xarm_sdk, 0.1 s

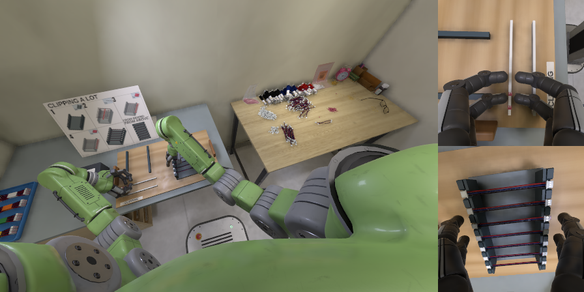R 478 73 58, 0 0 -100, 2 100 0, 126, tips 18 -79 144, 18 79 144, -18 78 144, -18 -79 144. L 419 343 33, 4 -48 -87, -100 -7 -1, 9, tips 18 12 131, 18 -12 131, -18 -12 131, -18 12 131. Base. Camera 100 -16 730, 51 -14 -85, -25 -97 0
right.set_servo_cartesian([478.2, 72.9, 57.7, 180.0, 0.0, 178.9])
right.set_gripper_position(850)
right.move_thumb(18.2, -79.0, 143.9)
right.move_index(18.4, 78.6, 144.2)
right.move_middle(-18.4, 78.5, 143.8)
right.move_ring(-18.4, -78.7, 144.0)
left.set_servo_cartesian([419.5, 342.8, 33.3, -179.6, -29.0, -86.3])
left.set_gripper_position(59)
left.move_thumb(18.4, 12.4, 130.9)
left.move_index(18.4, -12.3, 130.8)
left.move_middle(-18.4, -12.4, 130.8)
left.move_ring(-18.4, 12.4, 130.9)
base.move(0.0, 0.0, 0.0)

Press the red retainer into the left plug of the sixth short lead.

right.set_servo_cartesian([478.2, 72.6, 57.6, 180.0, 0.0, 178.9])
right.move_thumb(18.2, -79.0, 143.7)
right.move_index(18.4, 78.2, 144.0)
right.move_middle(-18.4, 78.5, 143.7)
right.move_ring(-18.4, -79.1, 143.7)
left.set_servo_cartesian([419.5, 345.5, 31.6, -179.7, -28.6, -86.2])
left.move_index(18.4, -12.6, 130.9)
left.move_middle(-18.4, -12.6, 131.0)
left.move_ring(-18.4, 12.6, 130.9)
